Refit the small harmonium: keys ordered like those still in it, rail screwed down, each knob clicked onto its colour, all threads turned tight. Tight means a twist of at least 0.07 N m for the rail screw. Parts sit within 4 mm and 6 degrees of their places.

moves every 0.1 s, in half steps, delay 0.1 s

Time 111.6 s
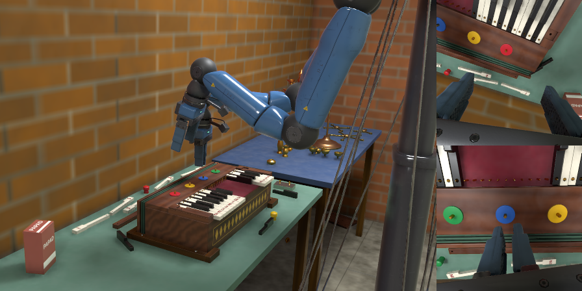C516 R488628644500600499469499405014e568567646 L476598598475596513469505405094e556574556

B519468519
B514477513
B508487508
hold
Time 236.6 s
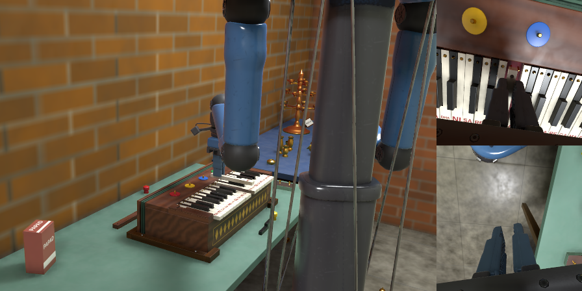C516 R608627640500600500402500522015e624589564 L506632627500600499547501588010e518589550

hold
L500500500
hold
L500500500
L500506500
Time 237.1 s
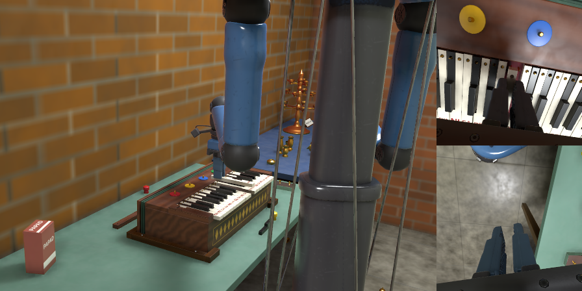C516 R608627640500600500402500522015e624589564 L506633628500600499547500588010e518589550

L500512497
L500516497
L500518500503500500500
L500518500
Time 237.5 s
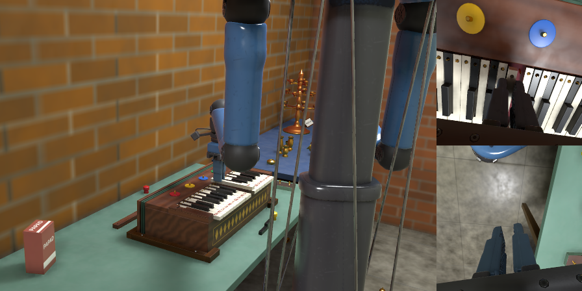C516 R608627640500600500402500522015e624589564 L506636627500600500547500588010e518589549

L501514499
L501510499500502503500
L499508499501504504500
L499506499503502503500
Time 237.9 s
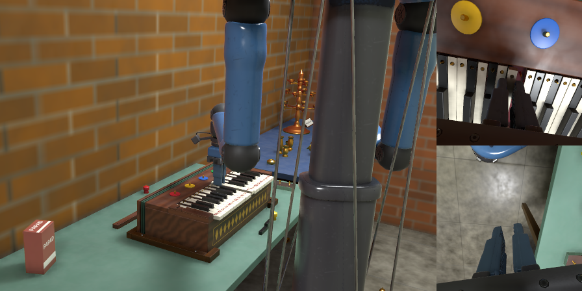C516 R608627640500600500402500522015e624589564 L506639627499600501548500588010e518589548

hold
hold
hold
L500500500499500501510
L500500500499500501504
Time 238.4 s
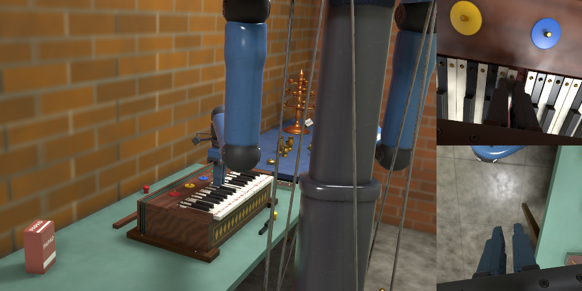C516 R608627640500600500402500522015e624589564 L506640627498600502548499588010e518589547

hold
hold
hold
hold
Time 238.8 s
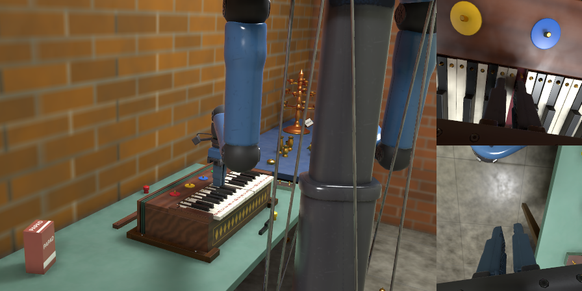C516 R608627640500600500402500522015e624589564 L506640627497600501548500588014e518589547

hold
L500486500
L500472500
L506466497501496499500
L513466496501488499512
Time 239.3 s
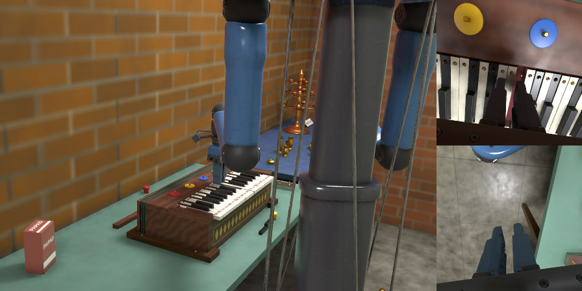C516 R608627640500600500402500522015e624589564 L506637627497600501548500588014e518589548

L521478493501478501500
L527490490501470501500
L531496488500464500500
L532498490501462499500
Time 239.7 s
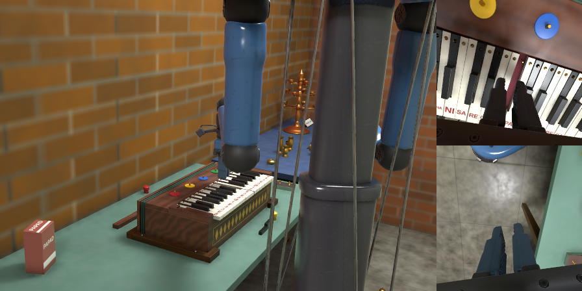C516 R608627640500600500402500522015e624589564 L510632625497600502534499594019e517589546

L534500488501462499500
L534500488501462499500
L534498488501462499500
L534500488501464499500
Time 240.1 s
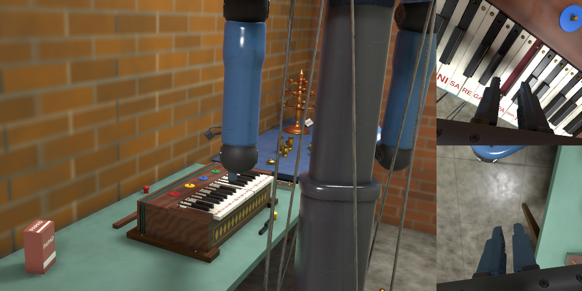C516 R608627640500600500402500522015e624589564 L518632623497600502505498600026e516588543

L534500488500464500500
L534500488501462499500
L534502488501462499500
L534502488501462499500
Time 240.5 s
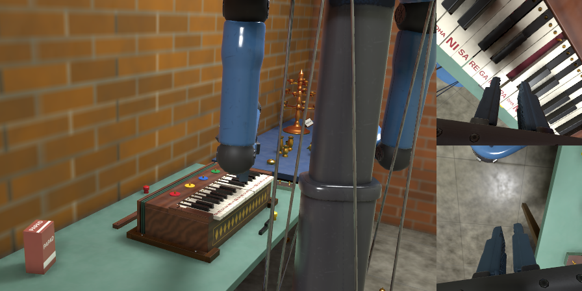C516 R608627640500600500402500522015e624589564 L525632620496600502476497597026e514588541

L534500488501462499500
L534500488501462499500
L534504488501462499500
L534506488501462499500
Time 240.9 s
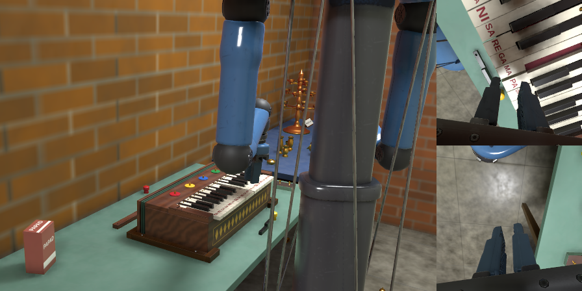C516 R608627640500600500402500522015e624589564 L533632617496600502449496586026e512588541

L534506488501462499500
L534506488501462499500
L532514490501464499500
L530526490501468499500
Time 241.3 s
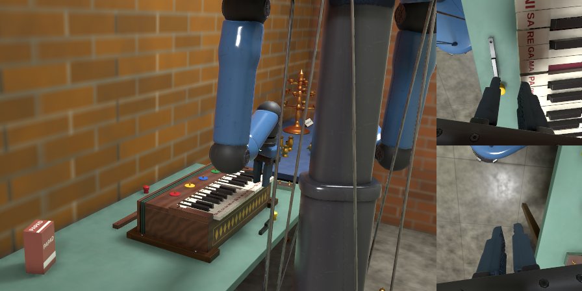C516 R608627640500600500402500522015e624589564 L541634615496600503426495567026e510588542

L524550493501474499500
L517572494500480500500
L511576494500486500500
L507568498501492499500
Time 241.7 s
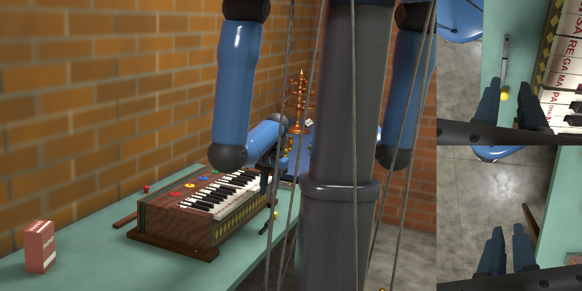C516 R608627640500600500402500522015e624589564 L546642613495600503415495552026e509588542

L504548499501496499500
L501526499
L500510500
hold
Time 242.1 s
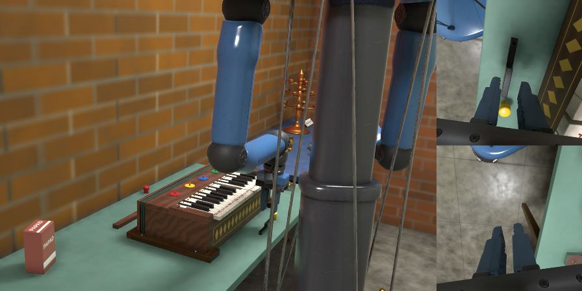C516 R608627640500600500402500522015e624589564 L547655613495600503412495547026e509588543

hold
L500518500
L500536500
L500536500
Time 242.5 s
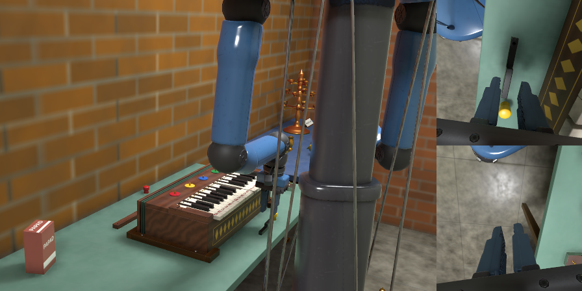C516 R608627640500600500402500522015e624589564 L547657613496600503412495547026e509588543

L500530500
L500522500
L500512500
hold
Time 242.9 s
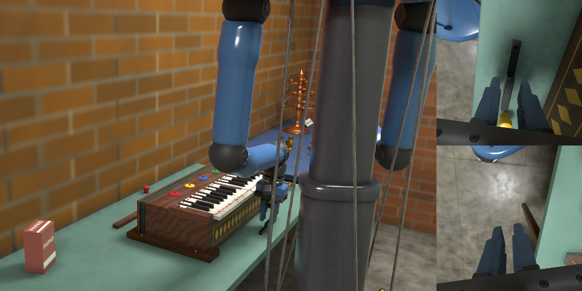C516 R608627640500600500402500522015e624589564 L547665613496600503412495547026e510588544

L500502500
hold
hold
L500498500500500500474
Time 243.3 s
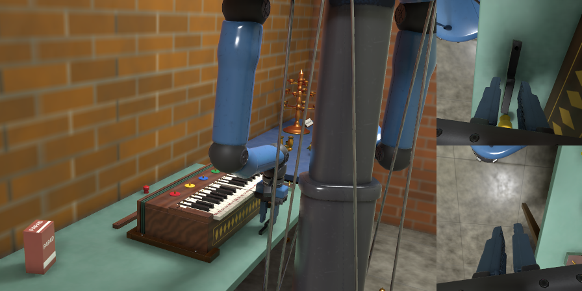C516 R608627640500600500402500522015e624589564 L547666613496600503412495547026e510588544

hold
hold
hold
hold
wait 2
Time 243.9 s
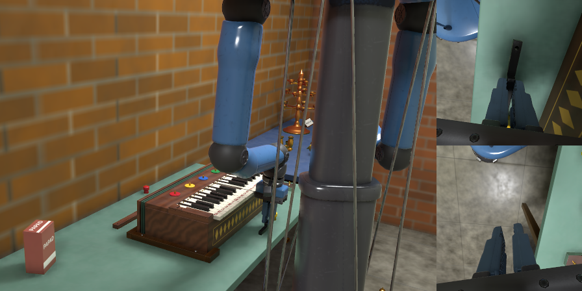C516 R608627640500600500402500522015e624589564 L547666613496600503412495547010e510588544

hold
L500484500
L500466500
L497444500499502501500
L496426501499506501500
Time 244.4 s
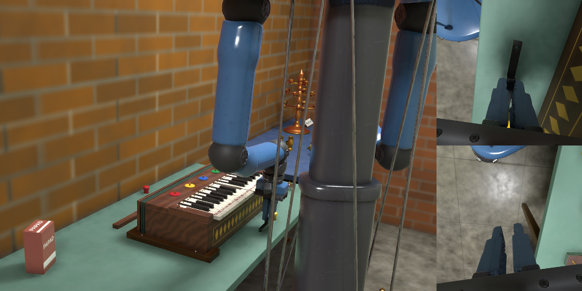C516 R608627640500600500402500522015e624589564 L547662613496600503412495547010e509588544

L492412503499514499500
L487402504497520500500
L483404506499522501500
L482416507499526501500
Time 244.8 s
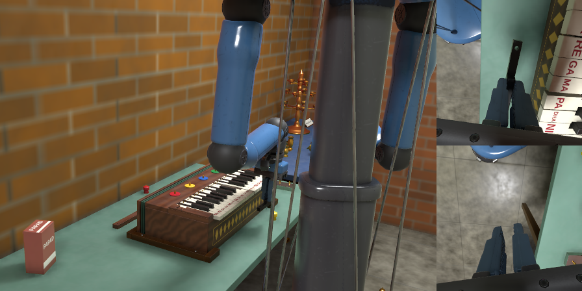C516 R608627640500600500402500522015e624589564 L545643613496600502417495555010e509588542

L477440509497530500500
L476464510497534500500
L475480512497536500500
L475490512499536501500
